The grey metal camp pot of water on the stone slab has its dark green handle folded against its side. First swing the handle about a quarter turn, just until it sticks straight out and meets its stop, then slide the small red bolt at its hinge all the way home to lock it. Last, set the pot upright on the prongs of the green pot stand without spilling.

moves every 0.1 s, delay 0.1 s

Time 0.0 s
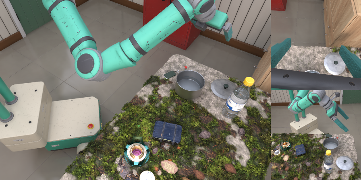C551 R577630426546574549574498432128e464629376

hold
R498502499497496497500
R496504499492490493494
R494506498487484489500
R491509497482478485496
R489510497479474482500e485503494
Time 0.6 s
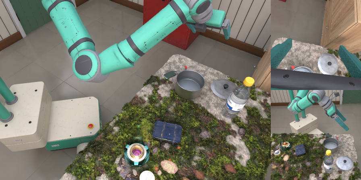C551 R574633425548575546585474454118e460631375

R489511497477472481496
R489511496476471481500
R488511496477471482495
R488511496476471482500e482504494
R489511497476470482496e482502493
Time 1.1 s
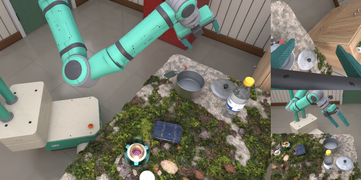C551 R568639423552576539575437522109e451634372

R489510497476470483500e482502494
R488511497475471484496e482503495
R489510497476472484500e482502495
R490510497477474486500e482501495
R491508497480478488500e485499495
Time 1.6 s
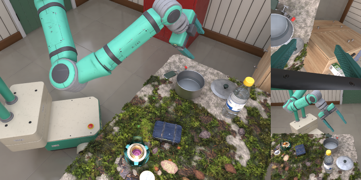C551 R562645421556575534526445579101e440636369

R493506497484483491496
R494506498486485492500
R493507498484483492495
R492507497480479490500
R490509497477475488496e483495494
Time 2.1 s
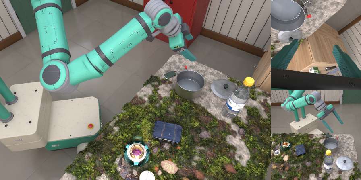C551 R558649420559575529487474596092e433635367

R489510497474472488500e480493493
R489511496472472488496e480491493
R489511497472472488500e480490492
R488510497472472488497
R489509496475475490500
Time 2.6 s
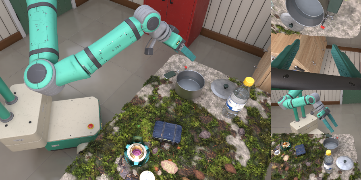C551 R552655418563574523439530573081e422631363

R491508497479479493500
R493506498482483494500
R494505499485485495494
R494507497483483495500
R492508497478479493496e488482493
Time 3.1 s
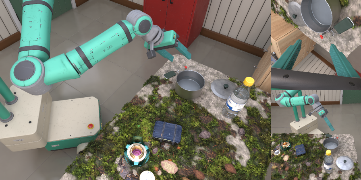C551 R548659416565573519425558533075e416625360

R489509497473476492500e486478492
R488510496471474492496e486475492
R489510496470472492500
R489511496469472493496
R488511497469473494500
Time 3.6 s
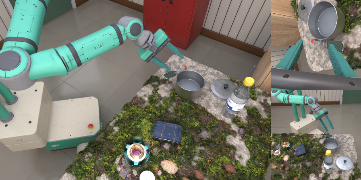C551 R541664414569572512438567459063e409611356

R488510497469473494495
R488510496469473494500
R489510496469473495496
R489510497469474495500
R489510498471476495500
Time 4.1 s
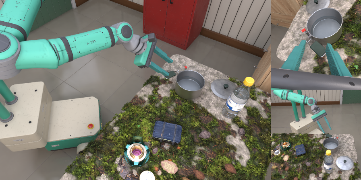C551 R535670412572569506480529406054e408596353

R491508498476480496500
R494505498482484497500
R496503499489491499500
R499502500495497500500
R500501500499499500500
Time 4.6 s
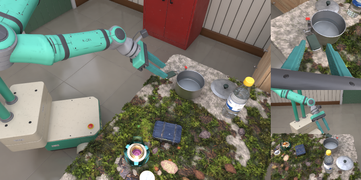C551 R532673412574567503505499400054e409590353

hold
hold
R502501501
R506508502e505513500
R511515504
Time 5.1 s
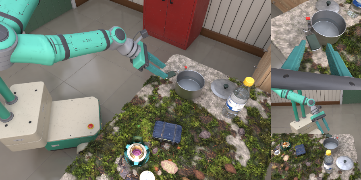C551 R533674412574567504505500400054e409592353

R511519504
R509518503500501500496
R504512508500504500500
R500507514500508500496
R499503519500513500500
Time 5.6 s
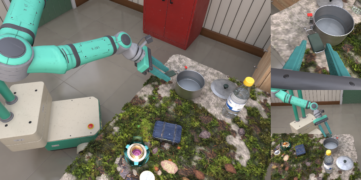C551 R536682416574567500499500400046e415605355

R500501521500516500497
R502499521499518500500
R504499521499519500500e542549522
R507500519500520500500
R508500516500520500497
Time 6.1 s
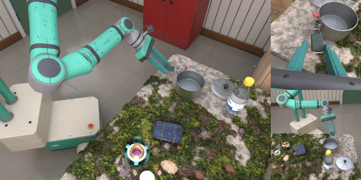C551 R538682427570567476467500406043e434630364

R509500514499519500500
R509500512499519500500
R510500510499520500500
R509500508499519499500
R507500506500516499500
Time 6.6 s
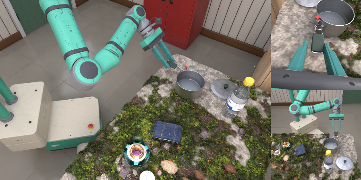C551 R543682433557567452436500423040e457646382

R506500504500512500500e534490513
R506500504499510500500e550452500
R507500504499511500500e562429500
R508499503500515500500e564428513
R508498504500518500500e554442523
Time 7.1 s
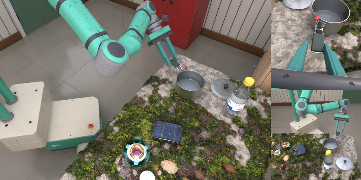C551 R546683436544566439419500441040e484622388

R509498503501517501500e540460525
R509499502501515501500e528473522
R508499501500514500500e521482520
R508500501500513500500e517487518
R507500501501512500500e514489517
